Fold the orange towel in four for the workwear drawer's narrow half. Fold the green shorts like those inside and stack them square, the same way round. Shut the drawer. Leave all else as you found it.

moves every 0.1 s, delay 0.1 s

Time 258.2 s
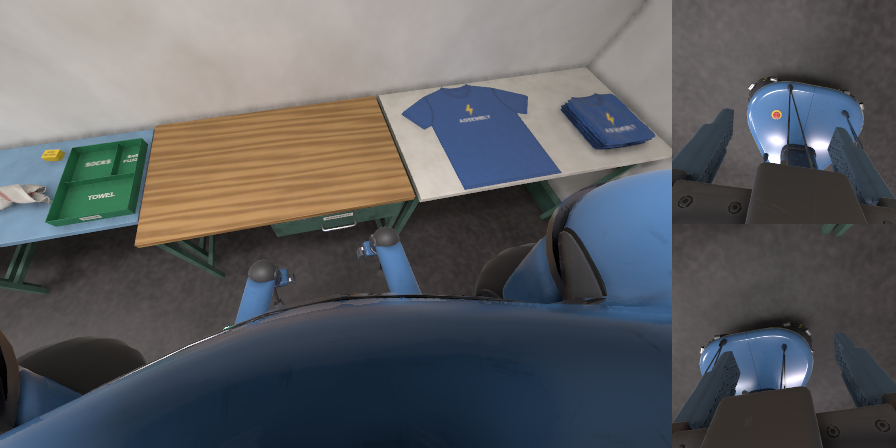C565 R530724325497599516598500520094e549652239 L443725296498600508598500519094e437650213

hold
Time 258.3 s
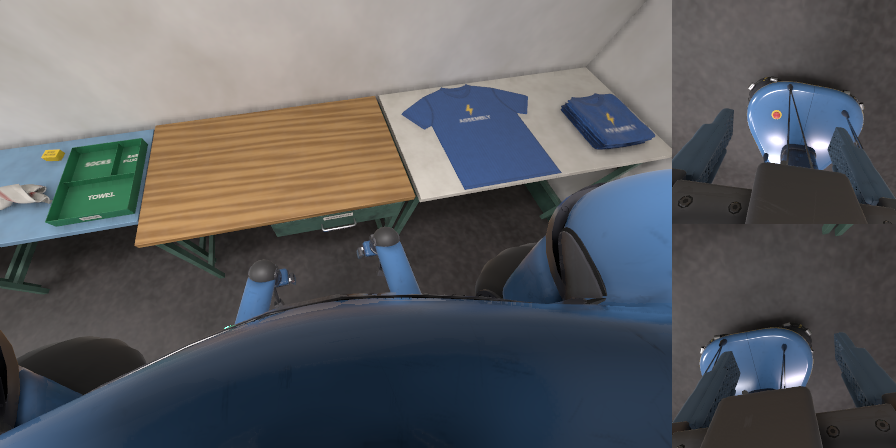C565 R530724325497599516598500520094e549652239 L443725296498600508598500519094e437650213

done
